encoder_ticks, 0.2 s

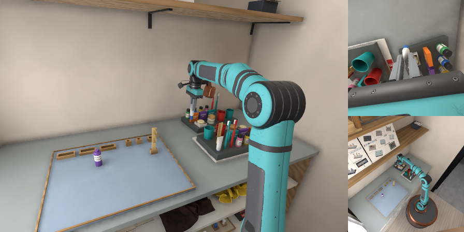R joints 11 10 86 1 84 80, 747 -131 159, 0 1 -100, 100 -1 0, 12. Camera -88 405 557, 81 -41 -42, -43 -90 5
2174,2159,3029,2055,3001,2955,12

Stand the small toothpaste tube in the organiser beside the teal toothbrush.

2234,2191,2981,2051,3017,2895,10
